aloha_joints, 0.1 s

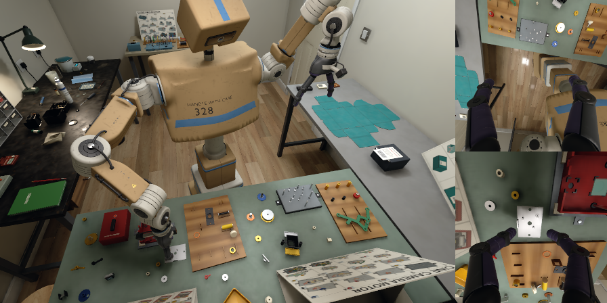R joints 89 38 -116 84 -63 1 -31, 415 -333 66, 0 0 -100, -98 22 -1, 52, tips 0 -34 146, 0 35 146. L joints 165 28 -129 106 -84 61 -122, 298 281 478, 0 0 -100, 0 -100 0, 126, tips 0 75 146, 0 -74 147. Torso joints 588. Base. Camera 791 -257 888, -65 27 -71, 40 92 -1
[2.883, 0.491, -2.245, 1.850, -1.465, 1.057, -2.133, 1.00, 0.000, 0.075, 0.146, 0.000, -0.074, 0.147, 1.549, 0.666, -2.020, 1.473, -1.100, 0.014, -0.533, 0.42, 0.000, -0.034, 0.146, 0.000, 0.035, 0.146, 0.588, 0.000, 0.000, 0.000]

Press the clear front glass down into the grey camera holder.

[2.884, 0.490, -2.245, 1.850, -1.466, 1.058, -2.134, 1.00, 0.000, 0.075, 0.146, 0.000, -0.074, 0.147, 1.646, 0.790, -2.041, 1.708, -1.145, -0.013, -0.445, 0.35, 0.000, -0.029, 0.146, 0.000, 0.030, 0.146, 0.587, 0.000, 0.000, 0.000]
